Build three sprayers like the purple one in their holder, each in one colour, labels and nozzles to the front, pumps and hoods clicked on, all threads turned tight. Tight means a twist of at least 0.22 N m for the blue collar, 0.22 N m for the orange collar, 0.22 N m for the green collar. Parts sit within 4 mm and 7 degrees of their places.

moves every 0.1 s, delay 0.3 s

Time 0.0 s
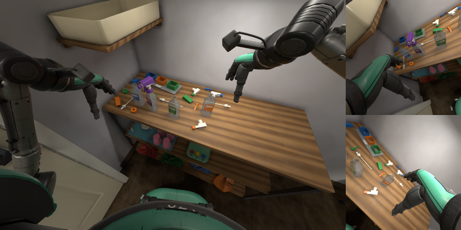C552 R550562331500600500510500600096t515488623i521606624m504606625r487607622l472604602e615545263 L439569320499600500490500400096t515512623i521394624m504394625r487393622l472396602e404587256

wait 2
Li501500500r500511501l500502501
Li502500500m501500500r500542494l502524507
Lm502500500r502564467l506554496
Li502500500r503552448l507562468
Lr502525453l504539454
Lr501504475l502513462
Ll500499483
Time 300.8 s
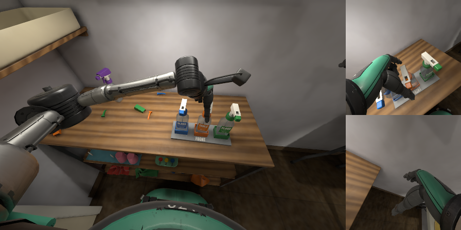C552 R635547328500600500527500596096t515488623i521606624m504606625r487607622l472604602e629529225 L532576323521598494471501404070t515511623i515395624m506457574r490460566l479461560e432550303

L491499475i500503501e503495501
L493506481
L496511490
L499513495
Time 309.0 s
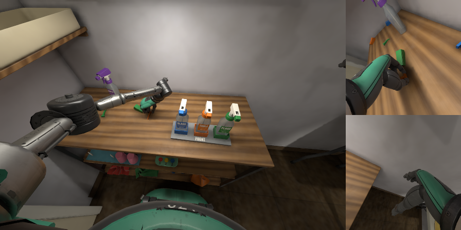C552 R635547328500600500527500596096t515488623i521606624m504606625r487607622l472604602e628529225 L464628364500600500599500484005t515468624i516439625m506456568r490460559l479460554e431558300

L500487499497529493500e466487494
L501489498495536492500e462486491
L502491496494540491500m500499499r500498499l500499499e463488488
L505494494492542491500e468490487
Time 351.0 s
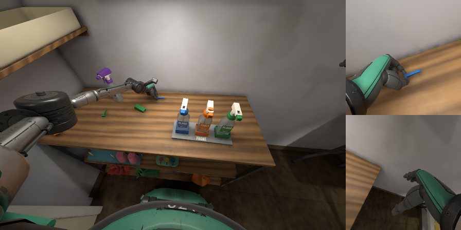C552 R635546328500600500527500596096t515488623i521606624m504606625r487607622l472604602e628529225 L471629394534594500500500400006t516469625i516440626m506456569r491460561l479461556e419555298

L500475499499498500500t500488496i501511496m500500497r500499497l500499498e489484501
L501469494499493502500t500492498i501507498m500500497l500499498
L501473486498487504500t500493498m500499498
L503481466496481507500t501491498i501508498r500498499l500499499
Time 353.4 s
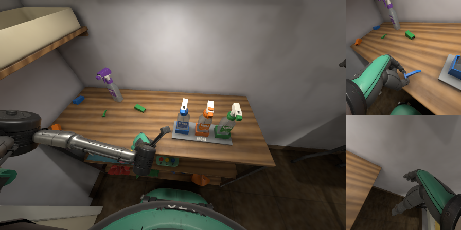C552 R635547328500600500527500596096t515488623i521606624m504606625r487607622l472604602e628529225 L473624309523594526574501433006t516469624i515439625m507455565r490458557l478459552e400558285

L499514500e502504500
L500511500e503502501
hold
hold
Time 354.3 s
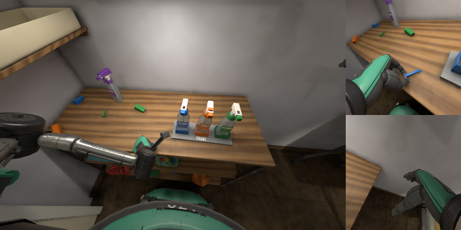C552 R635547328500600500527500596096t515488623i521606624m504606625r487607622l472604602e628529225 L473630309524593528574501433007t516469624i515439626m507455565r490458558l478459553e401560284

Lt500502500i500498500
Lt500502500i500498500
Lt500503500i499497500
Lt500508500i500493500m500501503r500501502l500501502
Lt500509500m500502504r500501504l500502503
Lt499508500m500500503r500500504l500501502
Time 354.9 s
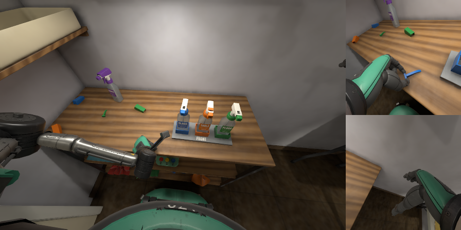C552 R635547328500600500527500596096t515488623i521606624m504606625r487607622l472604602e628529225 L473630309524593528574501433010t516471624i515436626m507455565r490458558l478459553e401560284

Lm500500502r500500504l500500502
Lt499501500m500500505r500500502l501500502
Lr500500502
Lt499499500m499500504r500500502l501500502
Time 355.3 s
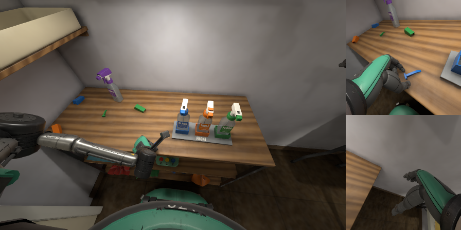C552 R635547328500600500527500596096t515488623i521606624m504606625r487607622l472604602e628529225 L473630309524593528574501433020t516479624i515430626m507457568r490459561l478460555e401560284

Lt499498500l500500502
Lr500501501
Lt499498500m500500501r500501501
Lt500498500l501500501
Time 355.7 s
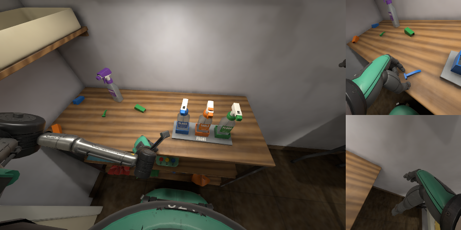C552 R635547328500600500527500596096t515488623i521606624m504606625r487607622l472604602e628529225 L473630309524593528574501433020t515479624i516429626m506457574r490459565l478461559e401560284

L500496499r500501501
L498489498t500498500
L498483497
L497482497
L498487498
hold
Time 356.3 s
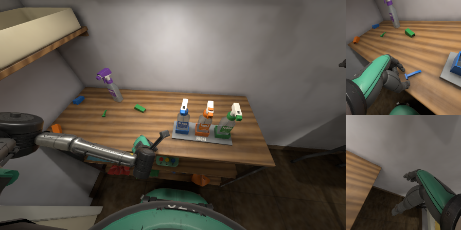C552 R635547328500600500527500596096t515488623i521606624m504606625r487607622l472604602e628529225 L473626308524593528574501433019t515477625i516429626m506457574r490460566l479461560e400559284

L500498500
hold
hold
hold
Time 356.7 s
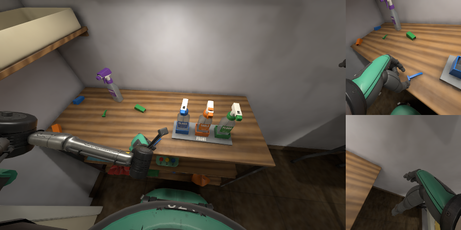C552 R635547328500600500527500596096t515488623i521606624m504606625r487607622l472604602e628529225 L472622307524593528574501433018t515477625i516429626m506457574r490460566l479461560e399558284

hold
Le497506494
Le494514486
L500500500e493519481
Le494520480
Le495519480
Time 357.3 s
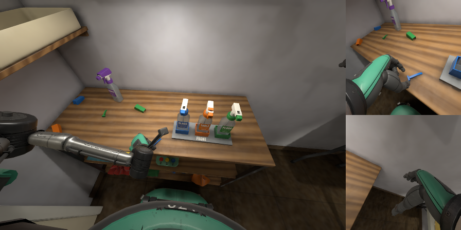C552 R635547328500600500527500596096t515488623i521606624m504606625r487607622l472604602e628529225 L472622307524593528574501433018t515476625i516429626m506457574r490460566l479461560e398561281

L500500500e496519480
L500500500501501499500e498517479
Le498517478
Le500516479
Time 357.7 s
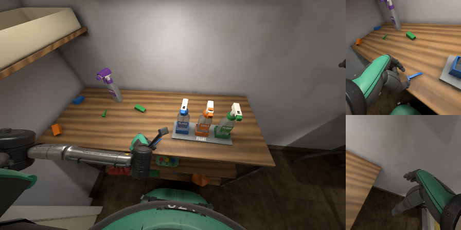C552 R635547328500600500527500596096t515488623i521606624m504606625r487607622l472604602e628529225 L472622308523593528574501433018t515476625i516429626m506457574r490460566l479461560e396569273

L501500499500500500500e501511487
L501499500e501508491
hold
hold
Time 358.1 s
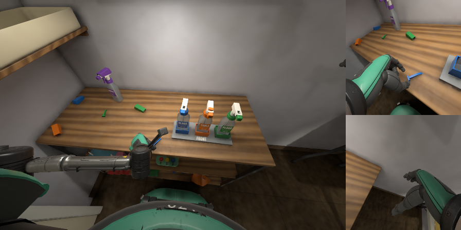C552 R635546328500600500527500596096t515488623i521606624m504606625r487607622l472604602e628529225 L472622307524593528574501433018t515476625i516429626m506457574r490460566l479461560e395573267

hold
L499496500505506504500
L499493499510512508500
L499492499513516510500
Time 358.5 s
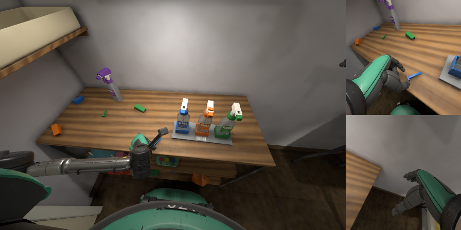C552 R635546328500600500527500596096t515488623i521606624m504606625r487607622l472604602e628529225 L472622307524593528574501433018t515476625i516429626m506457574r490460566l479461560e396575265

L500493500514519511500
L501492502517525514500
L502492503520530517500e484481497
L501491503521532520500e483477496
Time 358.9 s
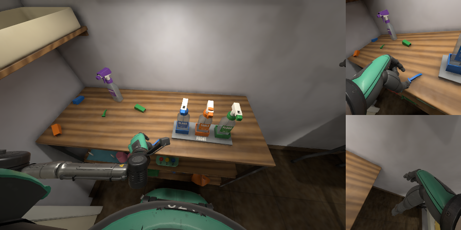C552 R635546328500600500527500596096t515488623i521606624m504606625r487607622l472604602e628529225 L472619308519590538557522421018t515476625i516429626m506457574r490460566l479461560e393572264

L501492503521533521500
L501492503521533522500
L501494502521532523500
L500494502522531524500
